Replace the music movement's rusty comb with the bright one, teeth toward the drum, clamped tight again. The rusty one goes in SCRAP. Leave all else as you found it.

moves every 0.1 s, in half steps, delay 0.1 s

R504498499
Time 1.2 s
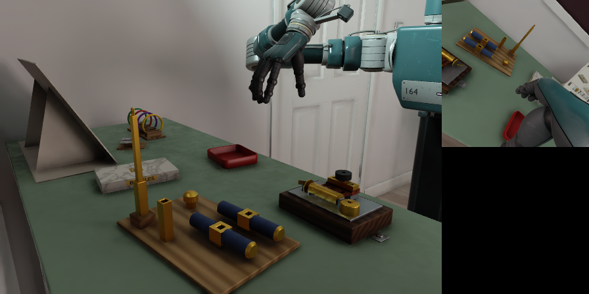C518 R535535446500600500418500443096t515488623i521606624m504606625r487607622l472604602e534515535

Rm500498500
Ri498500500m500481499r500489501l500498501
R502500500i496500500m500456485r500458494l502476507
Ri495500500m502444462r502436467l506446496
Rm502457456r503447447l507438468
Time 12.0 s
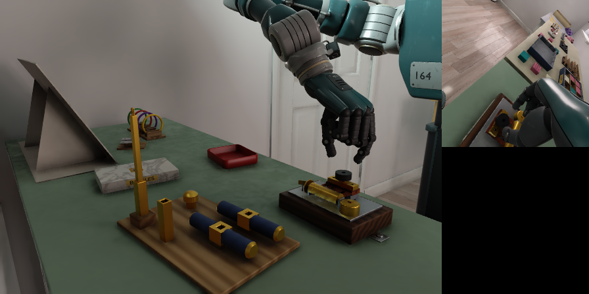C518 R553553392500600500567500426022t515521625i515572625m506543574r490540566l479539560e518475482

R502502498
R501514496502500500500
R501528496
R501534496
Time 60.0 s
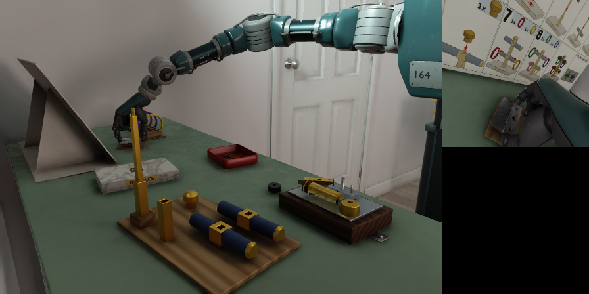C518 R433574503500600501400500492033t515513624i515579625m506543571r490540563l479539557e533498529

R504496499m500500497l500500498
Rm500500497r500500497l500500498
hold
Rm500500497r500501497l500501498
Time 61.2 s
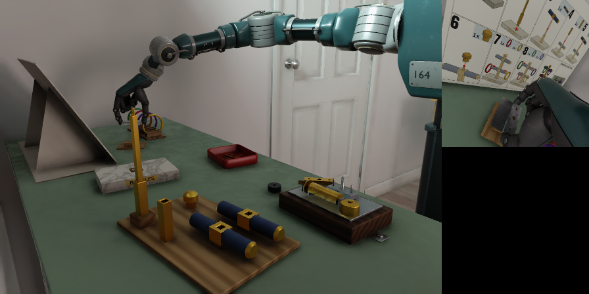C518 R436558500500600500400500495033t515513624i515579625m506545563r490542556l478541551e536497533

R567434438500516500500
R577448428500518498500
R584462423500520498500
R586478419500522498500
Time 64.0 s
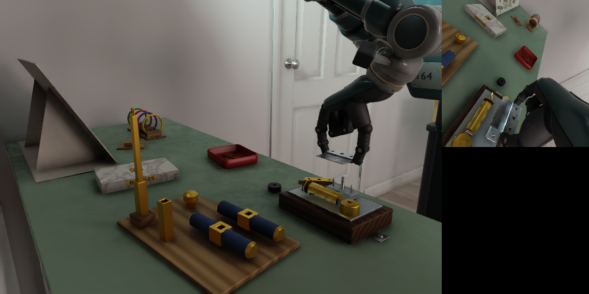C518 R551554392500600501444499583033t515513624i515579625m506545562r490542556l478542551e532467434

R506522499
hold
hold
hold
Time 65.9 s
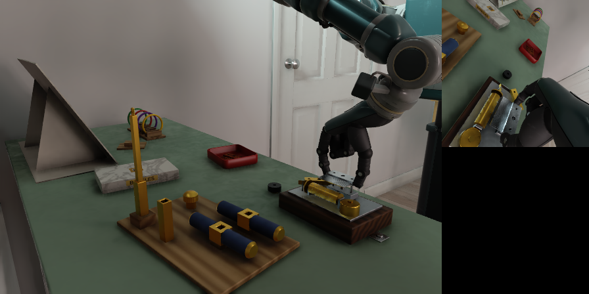C518 R551562392501600501445500584033t515513624i515579625m506545562r490542556l478542551e531474431

R504500501500498500500
R504504501498498502500
R504512501
R502516500t501515498i501485498r500501500
R502518500t500505500i500495500
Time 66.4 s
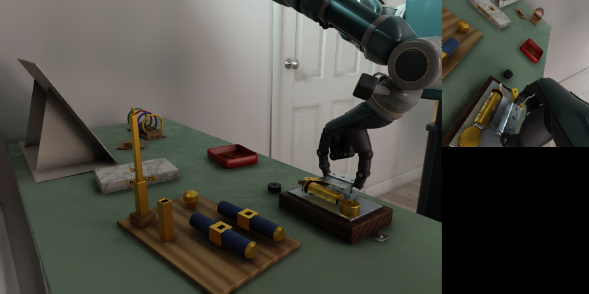C518 R552563392500600500444500583033t515513624i515579625m506545562r490542556l478542551e531475430

R502518498t500499500i500501500r500499500
R502512500t500499500i500501500r500499500
R502504500t500498500i500502500
Rt500498500i500502500
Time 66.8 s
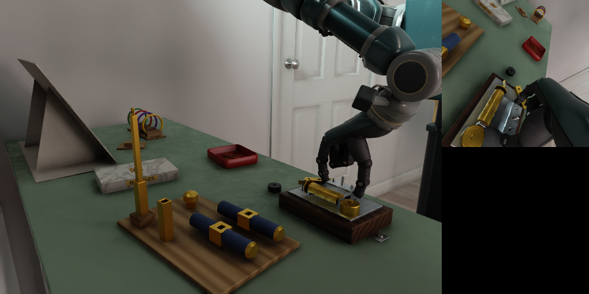C518 R552567392500600500444500583036t515512624i515580626m506545562r490542556l478542551e530477429

Rt500495500i500506500m500499502r500500501l500499501
Rt500495500i500506500m500499506r500499504
Rl500499504
Rt500499500m500500506r500499507l501497505
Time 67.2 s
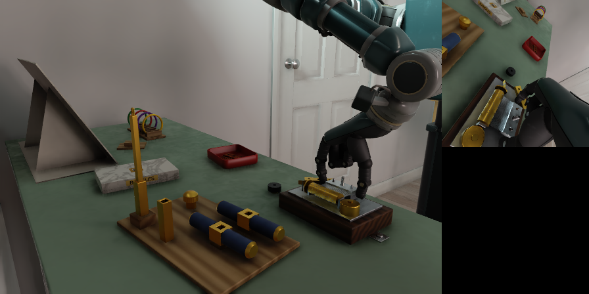C518 R552567392500600500444500583043t515507624i515586626m506544566r490541558l478541552e530477430

R502492500t500499500i500501500m500500506l501498506
R502474500l501499504
R501460504500492500500m500500504r500500502l500501503
R498456512500478500500r500500502l500500502
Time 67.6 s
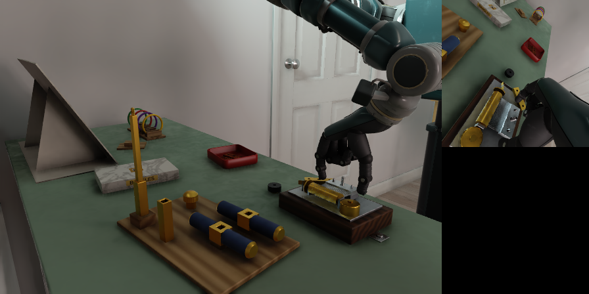C518 R551564392500600500444500583045t515505624i515588626m506544573r490540564l479539558e530476430

R492462525502458500500
R486476538502438500500
R483492544500426500500e484468558
R482502546500424502500
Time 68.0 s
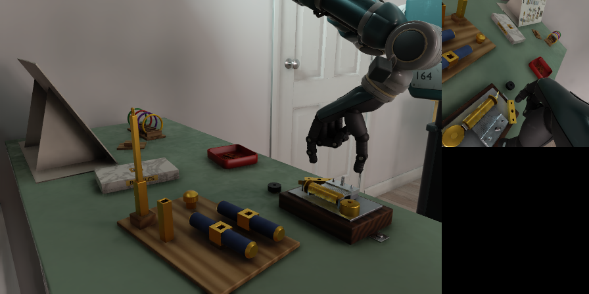C518 R549557398500600500420500560045t515505624i515588626m506544574r490540566l478539559e529469437

R485510540500434502500
R491520529502452500500
R495522515502472500500
R499514506500488500500
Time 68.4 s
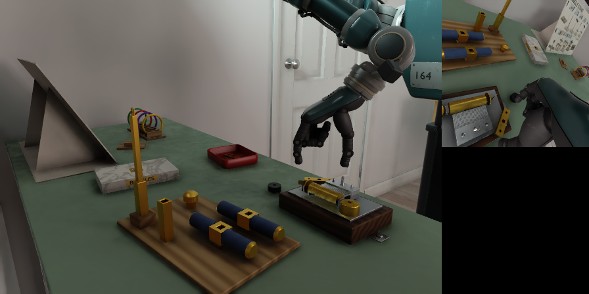C518 R546560405501600500402501522045t515505624i515588626m506544574r490540566l478539559e525466449

hold
hold
R504512499500500502500
R504526499
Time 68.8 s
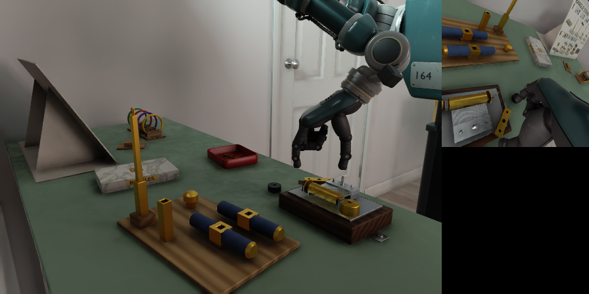C518 R546561406501600500402501519045t515505624i515588626m506544574r490540566l478539559e525467450

R504530499
R504524499t500502500i500498500
R504522501t500508500i500493500
R502520500t500511500i500489500
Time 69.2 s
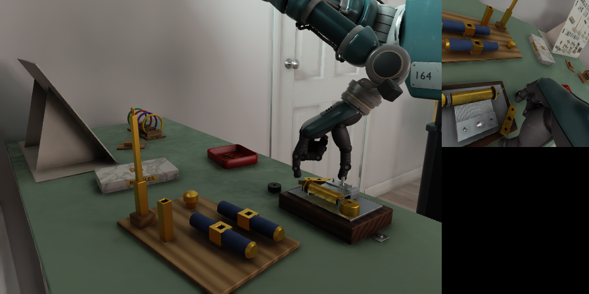C518 R546567405500600500402500519044t515506624i515587626m506544574r490540566l478539559e524470447

R502512500t500511500i500490500
Rt500502500i500498500
Rt501507499i501493499m500500498r500500499l500501499
Rt501514498i502486498m500500497r500500497l501500497
R502498498t501517497i502482497l501501497
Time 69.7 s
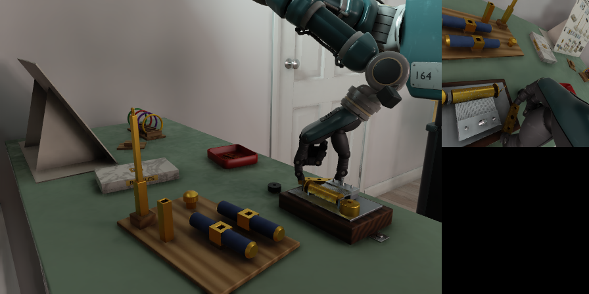C518 R546569406500600500402500519032t515514624i515579625m506544573r490540565l478539559e524472445

R502484498m500500497r500500497
R503468496500502502500t501519497i502480496m500500497r500500497l501501498
R508450489500516500500m500500497l500500498
R515442480500534500500m500500497r500500497l500500498
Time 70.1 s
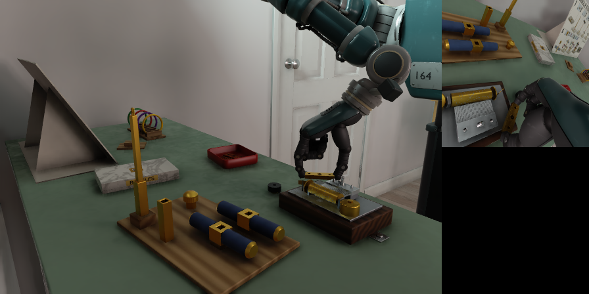C518 R546565405499600500402500520031t515515624i516578625m506544569r490540561l479540556e524470446

R522454467500556500500e522484463
R525474458500570500500m500500497r500501497l500501498e526502443
R526490454500576500500e522518439
R523500457500572500500i501481497m500500497r499501498l500501498e517526446
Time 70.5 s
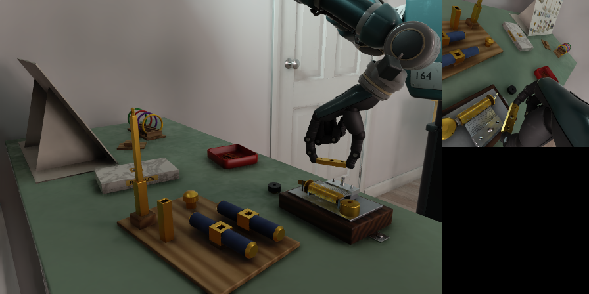C518 R550557398499600500418500558031t515515624i516578625m506544566r491541559l479540553e528467440

R519508469500556500500
R513512480500538500500m500501498r499501498l500501498
R508510489500518500500
hold
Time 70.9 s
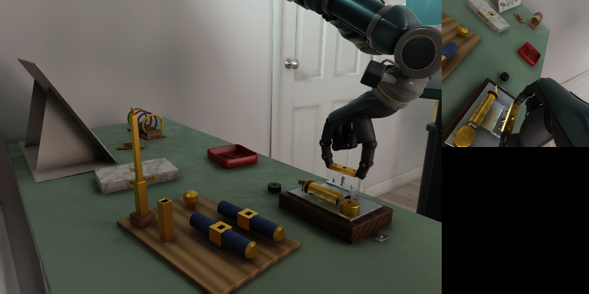C518 R553559392499600501444499583031t515515624i515578625m506545563r490542557l478541551e531472431

R502500500498500500500
hold
R502498500500500500500
hold
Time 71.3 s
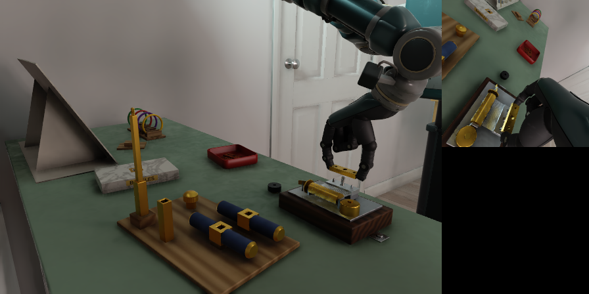C518 R553559392499600500445500583032t515515624i515578625m506545563r490542556l478542551e531473431

hold
R502502500
R500504500
R500506500
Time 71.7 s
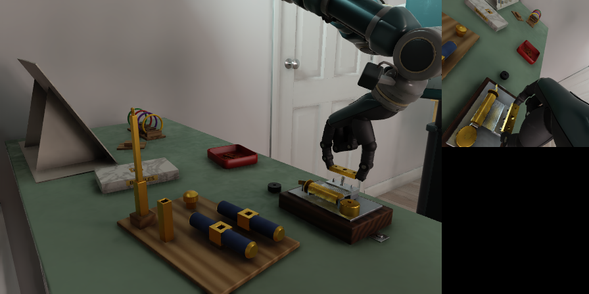C518 R553559392499600500445499583032t515515624i515578625m506545563r490542556l478542551e531473431

R502508500
R502510500
R502512500
hold
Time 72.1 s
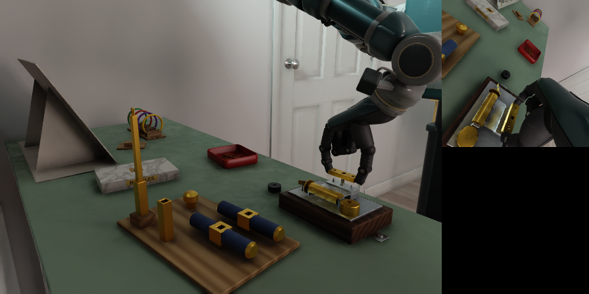C518 R552561392499600500445499583032t515515624i515578625m506545563r490542556l478542551e531474430

hold
R504498499498502502500
hold
R502500500500500500500
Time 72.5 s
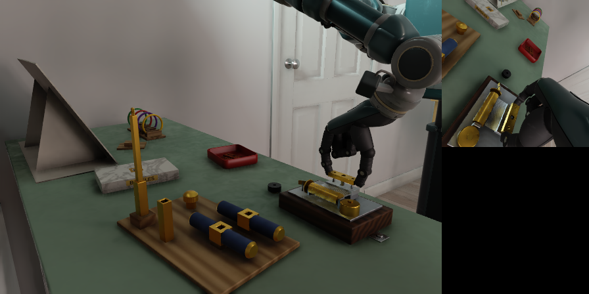C518 R553562392499600499445500584032t515515624i515578625m506545563r490542556l478542551e531474430

R502500500
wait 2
R502502500
R502506500498498502500t501515498i502485498r500501500
R502512500t500505500i500495500
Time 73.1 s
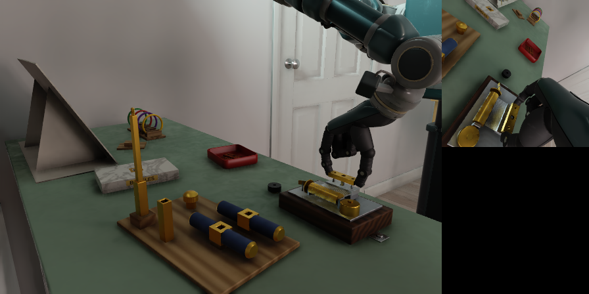C518 R552562392499600500445500584032t515515624i515578625m506545563r490542556l478542551e531474430

R502514500t500499500i500501500r500499500
R502510500t500499500i500501500r500499500
Rt500498500i500502500
Rt500498500i500502500
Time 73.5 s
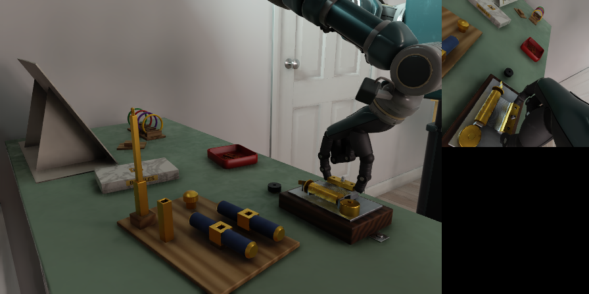C518 R552565392499600499444500583034t515513624i515580626m506545563r490542556l478542551e531476430

Rt500495500i500506500m500499502r500500501l500499501
Rt500495500m500499505r500499504
Rm500498507r500501505l500499504
Rm500499507r500499506l501499503
R504490499m500500506l501499506
